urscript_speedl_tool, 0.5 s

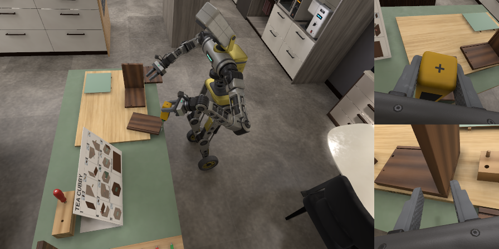R -167 1046 1284, -72 51 -48, -55 1 83, 38. L -24 843 805, -84 47 26, 29 0 96, 42. Base. Camera 2019, 8 77 63, 99 -11 0

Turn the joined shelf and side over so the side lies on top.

speedl(in_tool([-0.020, -0.018, 0.013, -0.44, 0.56, 0.12]), a=5) # right
rq_move(160) # right
speedl(in_tool([0.000, 0.000, 0.000, 0.00, 0.00, 0.00]), a=5) # left
rq_move(181) # left
set_base([0.000, 0.000, 0.000])
